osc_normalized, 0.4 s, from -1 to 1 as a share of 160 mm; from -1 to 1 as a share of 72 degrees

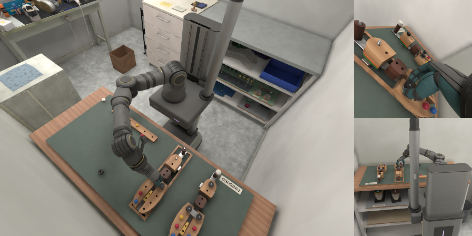R 509 237 73, 0 0 -100, 0 100 0, 26, tips 13 21 104, 18 59 105, 3 60 105. Base. Camera 630 386 773, -49 -30 -82, -59 80 7

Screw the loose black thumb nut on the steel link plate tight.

[-0.001, 0.003, -0.005, 0.000, 0.005, 0.024, 0.37, 0.001, -0.010, 0.000, 0.000, 0.001, 0.006, -0.002, -0.001, 0.007, 0.000, 0.000, 0.000]
